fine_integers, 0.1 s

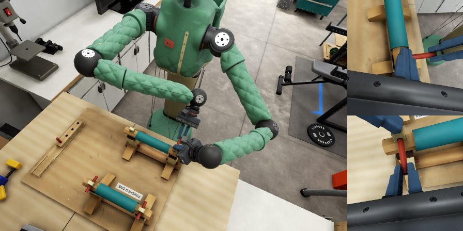R 644 259 195, 72 0 -69, 0 -100 0, 11. L 717 261 224, -22 -66 -72, -95 32 -1, 0. Base. Camera 1084 326 1018, -54 -15 -83, -41 91 10
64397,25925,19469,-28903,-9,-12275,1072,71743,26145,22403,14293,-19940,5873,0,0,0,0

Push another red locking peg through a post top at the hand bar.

64958,25924,19463,-28896,-8,-12279,0,71721,26115,21985,14352,-19968,5796,0,3,4,1
